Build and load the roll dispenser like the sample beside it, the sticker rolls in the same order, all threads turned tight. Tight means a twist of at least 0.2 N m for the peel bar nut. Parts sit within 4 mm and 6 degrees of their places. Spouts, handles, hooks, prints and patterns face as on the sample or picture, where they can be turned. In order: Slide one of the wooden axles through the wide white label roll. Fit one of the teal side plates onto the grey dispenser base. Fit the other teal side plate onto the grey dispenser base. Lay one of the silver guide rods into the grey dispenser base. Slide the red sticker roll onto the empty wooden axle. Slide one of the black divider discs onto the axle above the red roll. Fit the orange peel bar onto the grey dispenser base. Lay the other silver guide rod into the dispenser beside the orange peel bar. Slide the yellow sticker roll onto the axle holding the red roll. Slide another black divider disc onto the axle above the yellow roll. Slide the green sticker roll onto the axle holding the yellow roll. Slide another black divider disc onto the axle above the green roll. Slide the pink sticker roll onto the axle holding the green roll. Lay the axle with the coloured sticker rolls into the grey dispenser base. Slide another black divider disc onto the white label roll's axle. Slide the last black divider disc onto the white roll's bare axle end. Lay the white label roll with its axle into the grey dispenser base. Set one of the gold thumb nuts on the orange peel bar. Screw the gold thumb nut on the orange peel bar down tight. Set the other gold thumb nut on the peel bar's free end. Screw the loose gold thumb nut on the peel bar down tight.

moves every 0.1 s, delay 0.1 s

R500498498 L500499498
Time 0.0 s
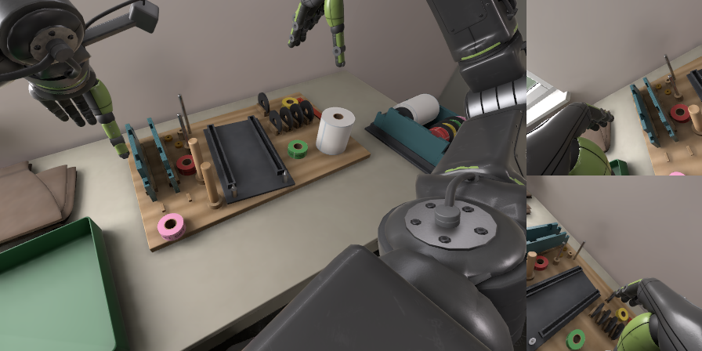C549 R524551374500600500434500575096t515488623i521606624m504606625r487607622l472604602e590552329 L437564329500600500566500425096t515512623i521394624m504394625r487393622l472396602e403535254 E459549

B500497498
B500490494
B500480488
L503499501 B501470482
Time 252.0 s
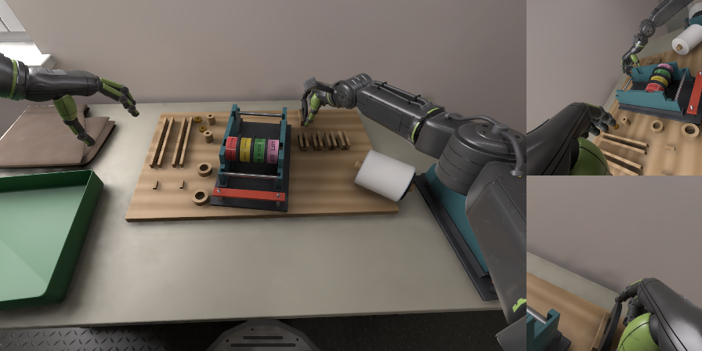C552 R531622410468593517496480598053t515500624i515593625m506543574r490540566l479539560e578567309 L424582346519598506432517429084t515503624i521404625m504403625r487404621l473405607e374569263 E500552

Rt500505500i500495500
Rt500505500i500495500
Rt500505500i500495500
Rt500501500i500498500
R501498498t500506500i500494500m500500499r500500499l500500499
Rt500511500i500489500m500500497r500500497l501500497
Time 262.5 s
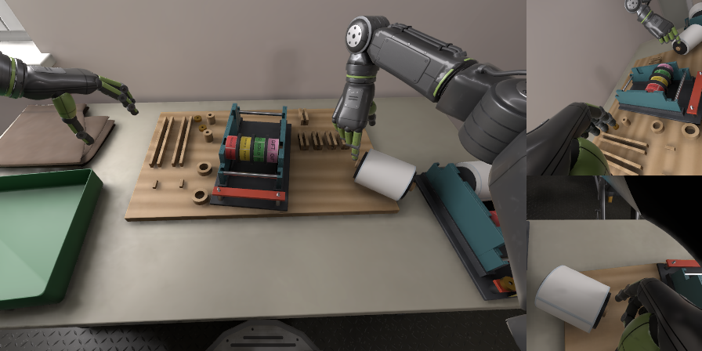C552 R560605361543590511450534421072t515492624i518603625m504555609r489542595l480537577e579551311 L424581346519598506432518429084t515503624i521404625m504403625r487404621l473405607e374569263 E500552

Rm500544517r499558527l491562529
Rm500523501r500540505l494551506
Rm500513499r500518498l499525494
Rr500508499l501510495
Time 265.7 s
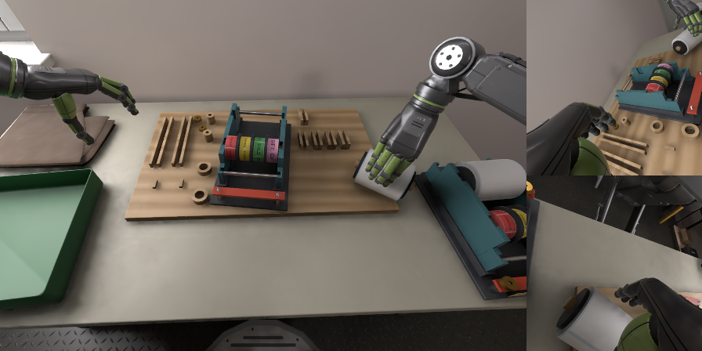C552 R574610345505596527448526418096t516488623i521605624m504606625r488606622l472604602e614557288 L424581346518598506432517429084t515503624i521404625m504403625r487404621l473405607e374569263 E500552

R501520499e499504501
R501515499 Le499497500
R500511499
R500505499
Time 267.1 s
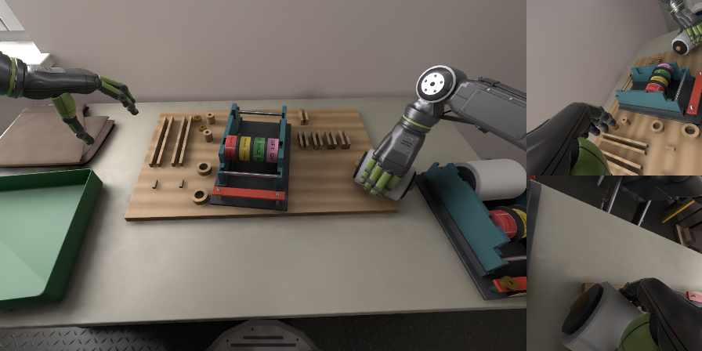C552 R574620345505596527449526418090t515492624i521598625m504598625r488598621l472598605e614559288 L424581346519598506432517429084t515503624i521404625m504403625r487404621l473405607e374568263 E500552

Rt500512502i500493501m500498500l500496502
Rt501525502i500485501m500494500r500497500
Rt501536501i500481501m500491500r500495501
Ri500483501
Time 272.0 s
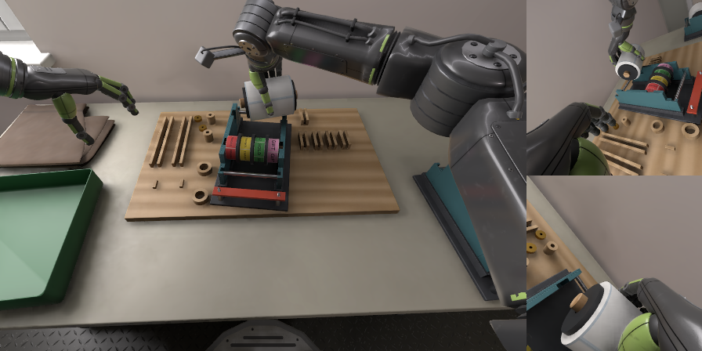C552 R500591381523597500489502599086t515496625i521596625m504597625r488596621l473593608e557541313 L424581346518598506432517429084t515503624i521404625m504403625r487404621l473405607e374568263 E500552

R486500506502514501500
R493497502501507501500t499533500i499481501m501490500r500494501l500498501
R500496499501502500500
hold
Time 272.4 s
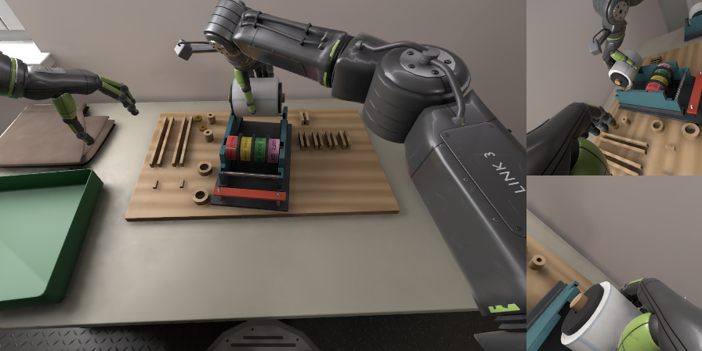C552 R494592384520598498509501600086t515496625i521596625m505597625r488596622l473592608e544543313 L424581346519598506432517429084t515503624i521404625m504403625r487404621l473405607e375568263 E500552

hold
Rr500496500l500501500
hold
R501497499
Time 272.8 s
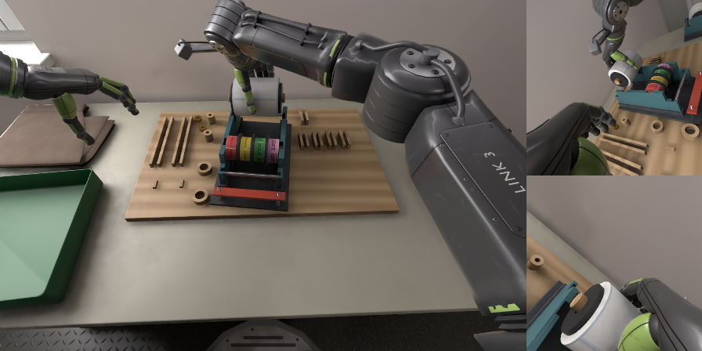C552 R494592384520598498509500600086t515495625i521596625m505597625r488596622l473592608e544543313 L424581346519598506432517429084t515503624i521404625m504403625r487404621l473405607e374568263 E500552

R502496499500499499500
R502497499
R502500499
R501504499
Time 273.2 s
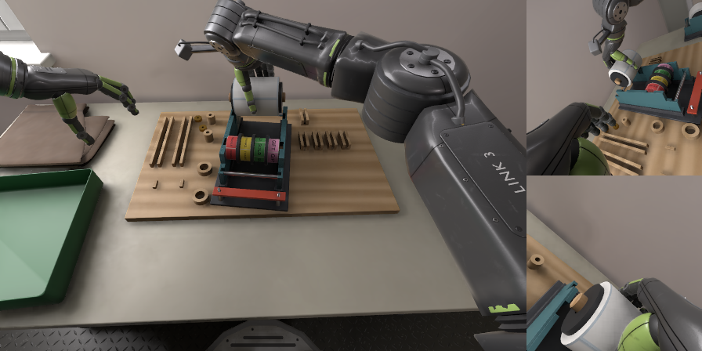C552 R494592385521598498508500600086t515495625i521596625m505597625r488596622l473592608e544543313 L424581346519598506432517429084t515503624i521404625m504403625r487404621l473405607e374568263 E500552

R501506499e497509500
R501506499e498513500
R499503498e495509500
R498499498e492502500
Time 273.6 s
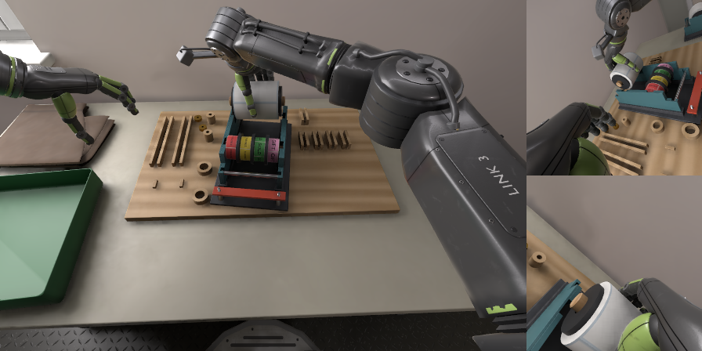C552 R494596385521598498508500600086t515495625i521596625m505597625r488596622l473592608e543547313 L424581346519598506432517429084t515503624i521404625m504403625r487404621l473405607e374568263 E500552

R499501498e496502499
R503504498500500501500e502504500
R505507498e504505500
R506507499e502503500
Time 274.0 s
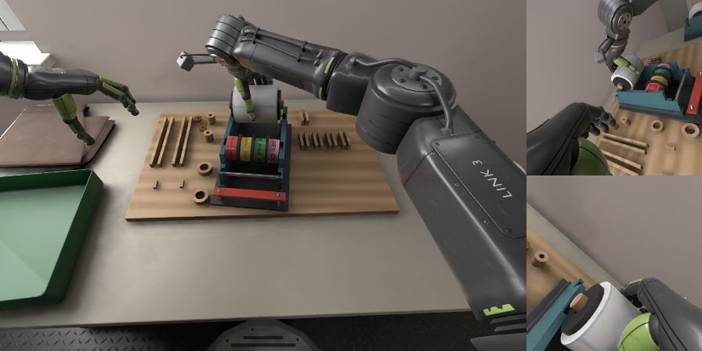C552 R494598385521598498508500600086t515495625i521596625m505597625r488596622l473592608e544548313 L424581346519598506432518429084t515503624i521404625m504403625r487404621l473405607e374568263 E500552

R504507498
R501504498
R500502499
R499499499
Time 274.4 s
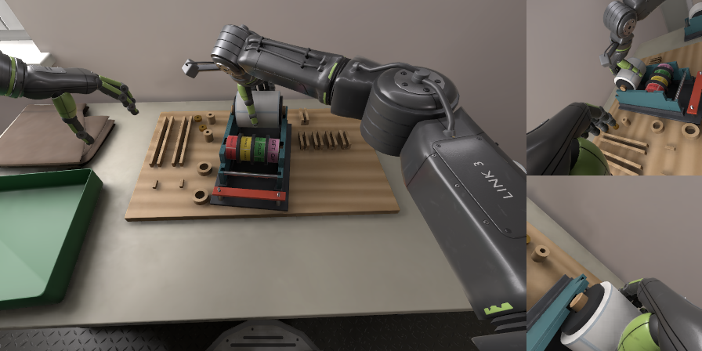C552 R495602384520598498508500600086t515495625i521596625m505597625r488596622l473592608e545549313 L424581346519598506432517429084t515503624i521404625m504403625r487404621l473405607e374568263 E500552

R500498499501500503500
R501499498501500506500
R502500498
R501501498500500502500
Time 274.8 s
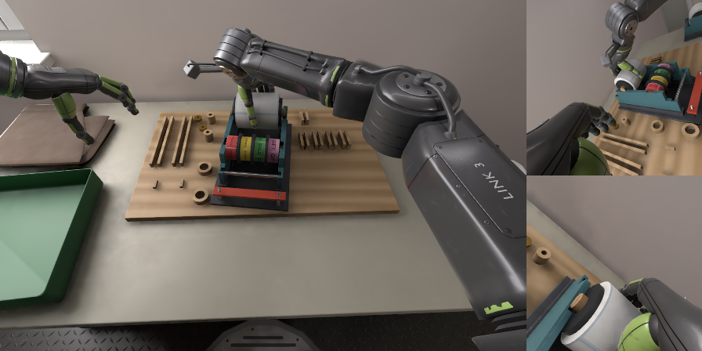C552 R494603385516599499508500600086t515495625i521596625m505597625r488596622l473592608e547551314 L424581346519598506432517429084t515503624i521404625m504403625r487404621l473405607e374568263 E500552

R501502499
R501502499
R501500499
hold
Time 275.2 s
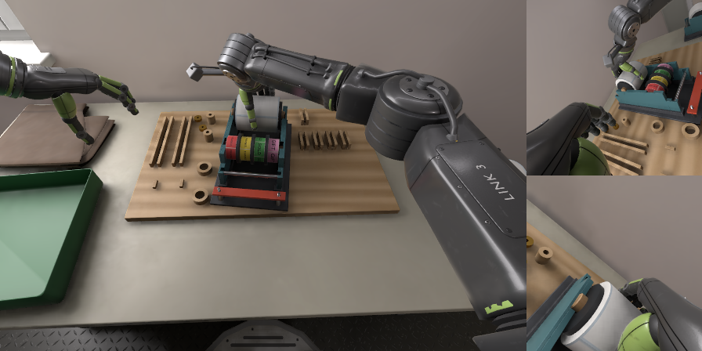C552 R494605385515599498508500600086t515495625i521596625m505597625r488596622l473592608e548552313 L424581346519598506432517429084t515503624i521404625m504403625r487404621l473405607e374568263 E500552

hold
hold
hold
R501496498
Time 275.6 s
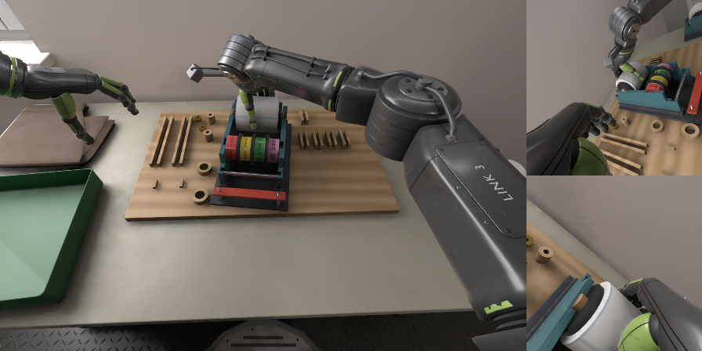C552 R494605385515599498508500600086t515495625i521596625m505597625r488596622l473592608e547552314 L424581346519598506432517429084t515503624i521404625m504403625r487404621l473405607e374568263 E500552

R501495498t500533501m499490500r501495500l501500500
hold
hold
hold
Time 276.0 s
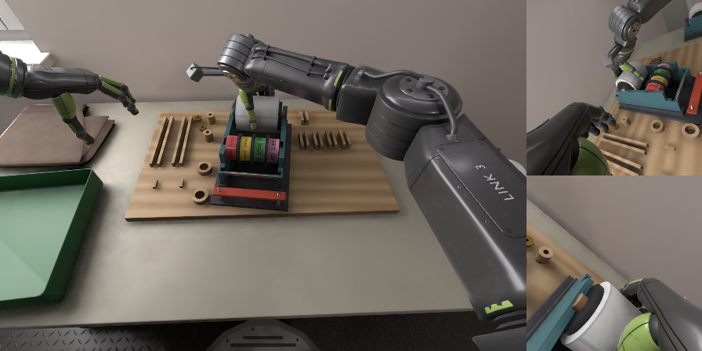C552 R494605384515599499508500600086t515495625i521596625m504597625r488596621l473592608e548552314 L424581346519598506432517429084t515503624i521404625m504403625r487404621l473405607e374568263 E500552

R502503498
R502509498500500501500
R502510498r500495501l499499500
R501506499
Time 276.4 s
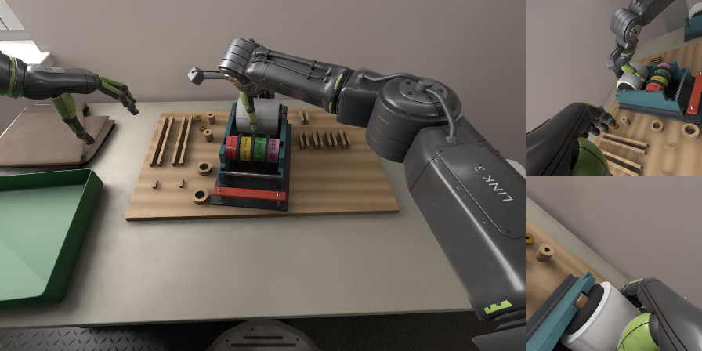C552 R494608384514599498508500600086t515495625i521596625m504597625r488596621l474592608e548554314 L424581346519598506432517429084t515503624i521404625m504403625r487404621l473405607e374568263 E500552

R500502499l499501500
hold
R501497498
hold
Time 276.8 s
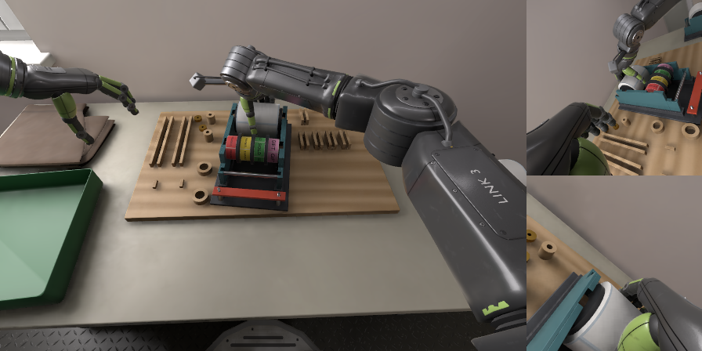C552 R494610384514599498508500600086t515495625i520596625m504597625r488596622l472593608e548555313 L424581346519598506432518429084t515503624i521404625m504403625r487404621l473405607e374568263 E500552

hold
Lt500501500i499498500m500506500r500501500
Rt498533500i500480501r501496500l500499500 Lt500504500i497495500m500526493r500517498l500504501
Lt500507499i495493499m501547471r501546482l503533500
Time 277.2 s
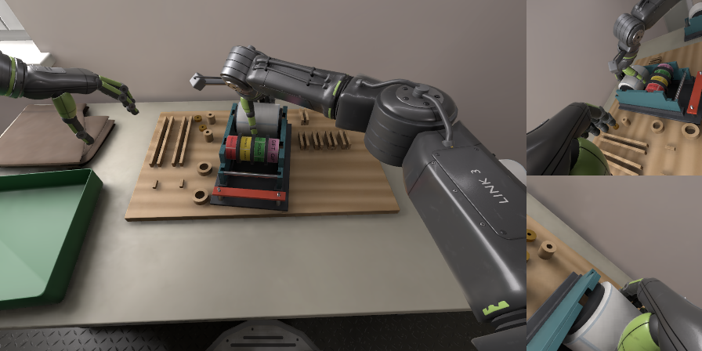C552 R494610384514599498508501600086t515495625i521596625m504597625r488596622l473593608e548555314 L424581346519598506432517429082t515504624i520401625m504413624r487408621l473407608e374568263 E500552

Lt500508499i495493499m502544455r503553457l507554480
Lr503535450l506546455
Lm500505480r502511464l502520454
Lm501501491l500501473
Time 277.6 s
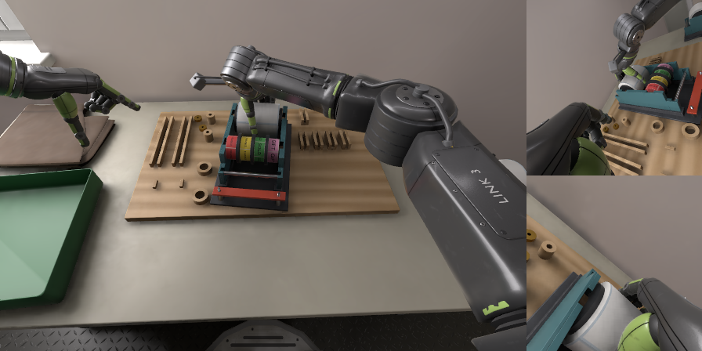C552 R494610384514599498508500600086t515495625i521596625m504597625r488596621l473592608e548555314 L424581346519598506432517429071t515512623i516396624m505456579r490460570l479463569e374568263 E500552

Lr500499496l500499494
Lr500500499l501500498
Ll500500498
Ll500500498
Ll500500499
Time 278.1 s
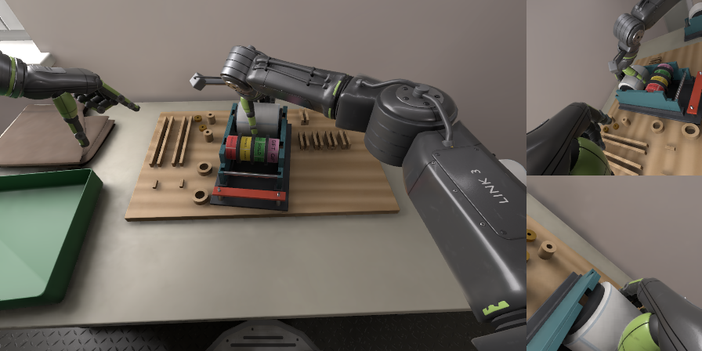C552 R494610384514599498508501600086t515495625i521596625m504597625r488596621l473592608e548555314 L424581346519598506432517429071t515512623i515396624m506457574r490460566l479461560e374568263 E500552

hold
R501499499t499525502i499485502m500493500r500496500 L502499500500500501500t500490501i500505501
Rt500508501i500495501m500498500r500499500 L505504506501501502500t500489501i500512501
Rt500499500i500501500m500501500r500501500l500501500 L510510514502502503500t500485501i500512501
Rt500497500i500503500m500503500r500504500l501501500 L517518525502503505500t500488500
R501496498t500496499m500505500r500504500l500504499 L522524534503504508500t500487500i500508499
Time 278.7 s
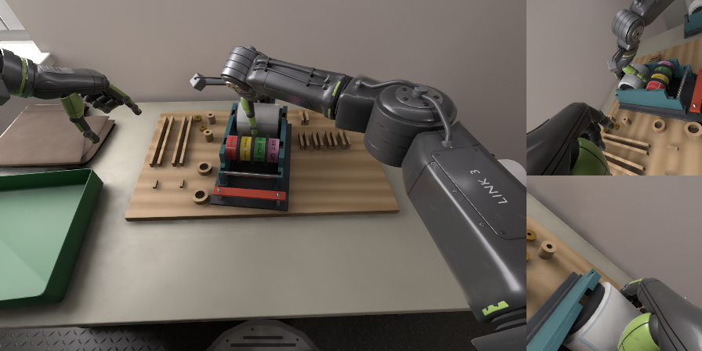C552 R494610385514599499508500600088t515494624i521597625m504597625r488596621l472593608e548555314 L426583349516598507431517430053t515501624i515408626m506457574r490460566l479461560e376570266 E500552

R501489498t500495499i500506500m500509500r500507500l500510495 L525528538504505509500t500487500i500509499
R502480499t500496499i500505499m500507500r500506500 L525528539505505508500t500488500i500510500
R503469498501499501500i500505499r500506500 L525528539505504508500t500490500i500512500
R508462497501497501500t500499500l499505497e512479501 L525528539505504509500t500499500i500505500
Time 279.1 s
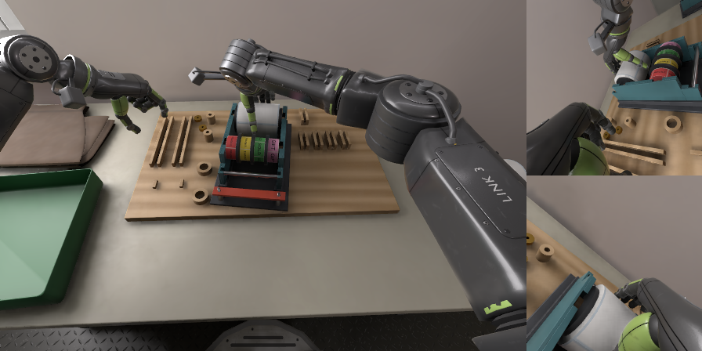C552 R494604384514599499508500600096t515488623i521604625m504606626r488604621l473601604e549551314 L436597368504599512424511436030t515483624i515420625m506457574r490460566l479461560e391577284 E500552

R524467494500494502500 L525529539504505509500t500496499i500507499m500500499r500500499l500500499
R540477491500490503500 L525529540505505509500t500498500i500505500m500499500r500500499
R550486489501487504500 L526528539505504508500t500497500m500500501r499500500
R553491488501486505500l499502499 L524526537505504508500t500497500m500500501r500500501l501500500
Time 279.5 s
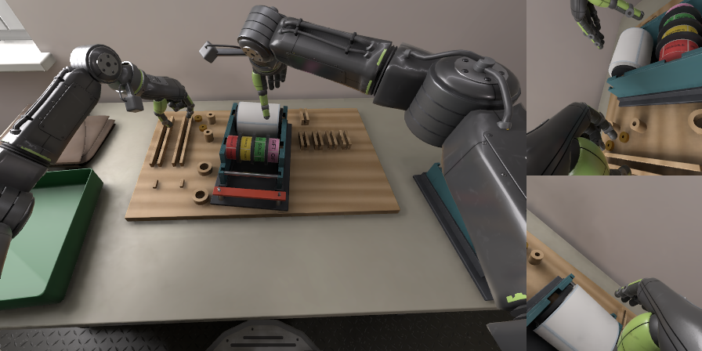C552 R504593383511599501499499600096t515487623i521606624m504607626r488607621l473602603e563546314 L445608383494599516419505442022t515480624i516427625m506456574r490460566l478461559e403578295 E500552

R553493488501486505500e564502480 L518521528504503506500t500491498i500508498m500500499r500500499l501500499
R552492488501487505500 L511514519503502504500t500498500i500501500m500500499r501500500l501500500
R552491488501487504500 L505506509502501502500t500495499i500506499m500500499r500500499
R552492488501486504500 L501501502t500503501i500497501m500500501r500500501l500500501
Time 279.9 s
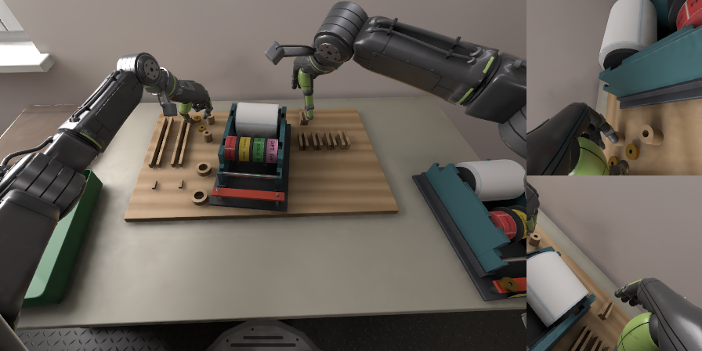C552 R528589378502600505477496597096t515488623i521606624m504607626r488607621l472604602e596548302 L452619397486597521416499446015t515474624i516432625m506456574r490460565l479461559e418577304 E500552

R552492489501486505500
R552492489501486505500
R552492489501486504500e532504470 L500499499i499498500
R552492489501486504500e526503472
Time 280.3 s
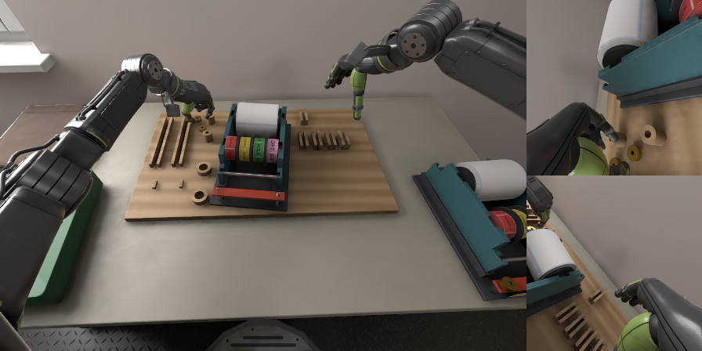C552 R548586374495600506459492591096t515488623i521606624m504607626r488607621l472604602e610550292 L452619397486597522416499446017t515476624i516431625m506456574r490460566l479461560e418577304 E500552

R551492489502486505500e522505473
R551493489501486504500
R550492489501486504500
R546492490501487504500
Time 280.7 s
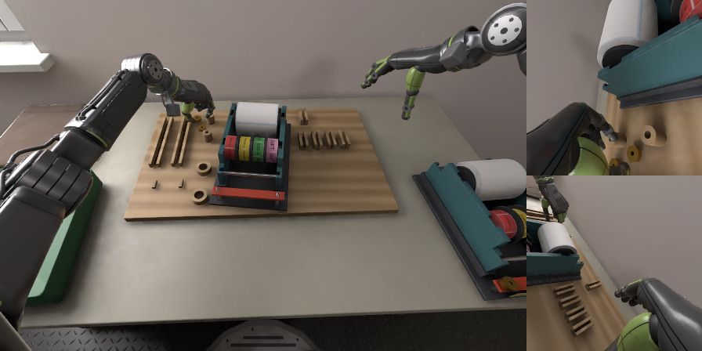C552 R570583370488599507442487581096t515488623i521606624m504607626r488607621l472604602e620552280 L452619397486597522416500446018t515476624i515430625m506456575r490460566l479461560e418577304 E500552

R536494492501490503500
R523496494501493502500
R511497497
hold
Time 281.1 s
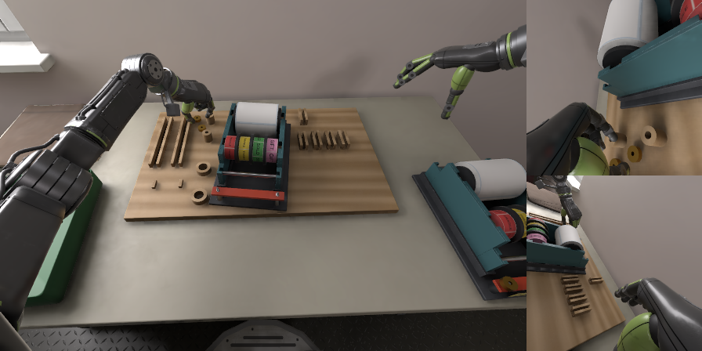C552 R586581367481598506431483571096t515488623i521606624m504607626r488607621l472604602e622553276 L452619397486597522416500446018t515476624i515430625m506456575r490460566l479461560e418577304 E500552

hold
hold
hold
hold
R498499499 L498499499
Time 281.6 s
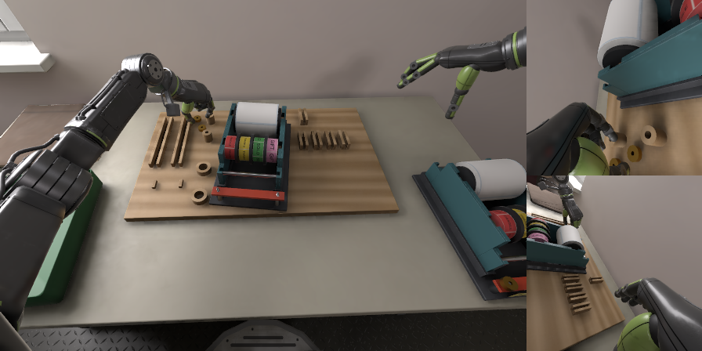C552 R587581367481598506431483570096t515488623i521606624m504607626r488607621l472604602e622553276 L452619397486597522416500446018t515476624i515430625m506456575r490460566l479461560e418577304 E500552

R497499499
L498498499
hold
hold
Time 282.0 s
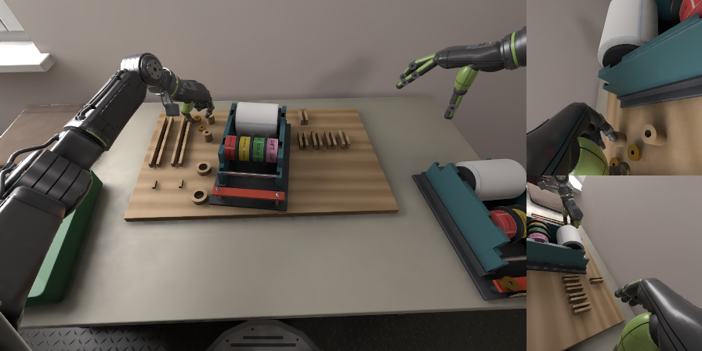C552 R587581367481598506431483570096t515488623i521606624m504607626r488607621l472604602e622554276 L452618397486597522416500446018t515476624i515430625m506456575r490460566l479461560e418577304 E500552

L499499499
L499503499
L499509499
L499514499
L500516499
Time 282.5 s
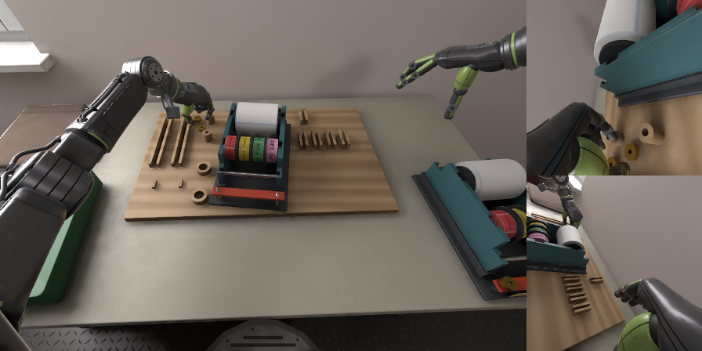C552 R587581367481598506431483570096t515488623i521606624m504607626r488607621l472604602e622554276 L451622397486597522416499446018t515476624i515430625m506456575r490460566l479461560e419578304 E500552

L500514499
L499511499
L499508498
hold
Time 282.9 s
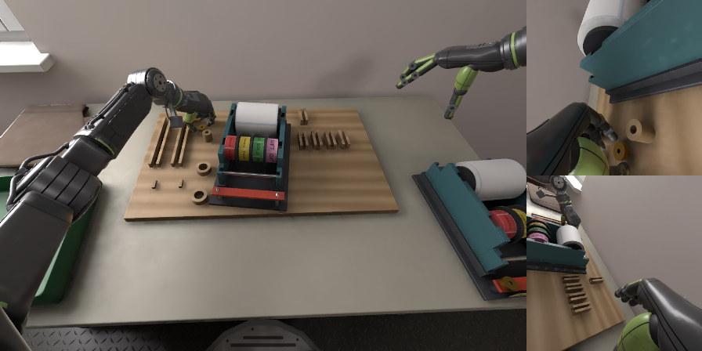C552 R587581367481598506431483570096t515488623i521606624m504607626r488607621l472604602e622554276 L451627397486597522416499446018t515476624i515430625m506456575r490460566l479461560e420580303 E500552

L499500499
R499499499
hold
Lt500495500i500504500
hold
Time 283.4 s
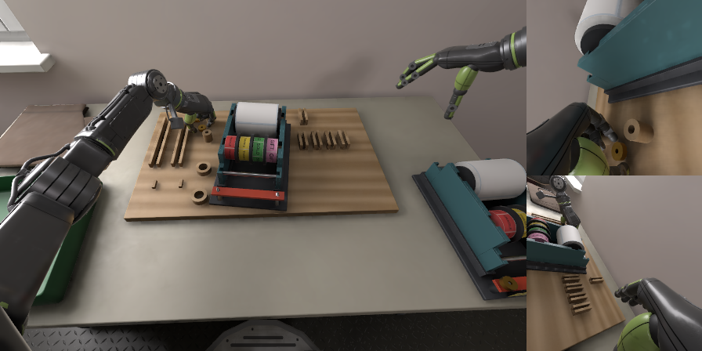C552 R587581367481598506431483570096t515488623i521606624m504607626r488607621l472604602e622554276 L452628398486597522416500446018t515476624i515430625m506456575r490460566l479461560e420580304 E500552

Li500505500
Lt500495500i500506500
hold
Lt500496500i501507500
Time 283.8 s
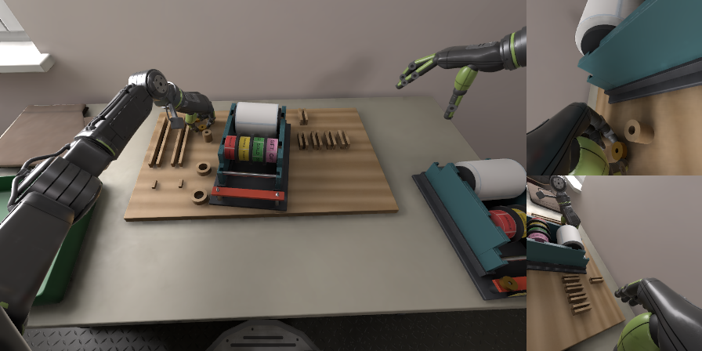C552 R587581367481598506431483570096t515488623i521606624m504607626r488607621l472604602e622554276 L452628398486597522416500446011t515471625i515433626m506456575r490460566l479461560e420580303 E500552

Lt501499500i501504499
Lt501495499i502508498m500500499r500500499l500500499
Lt501491497i502512496m500500497r500500497l501500497
Lt501488496i502513496
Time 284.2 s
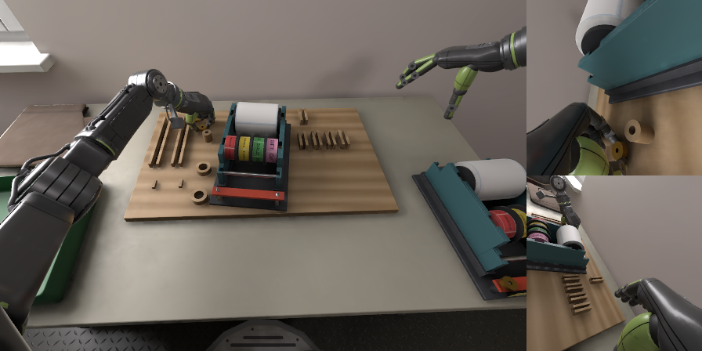C552 R587581367481598506431483570096t515488623i521606624m504607626r488607621l472604602e622554276 L452628398486597522416500446010t515470625i515434626m506456574r490460566l479461559e420580303 E500552

Lm500500497r500500497l501499497
Lm500500497r500500497l501500497
Lm500500497r500500497
Lm500500497r500500497l500500498
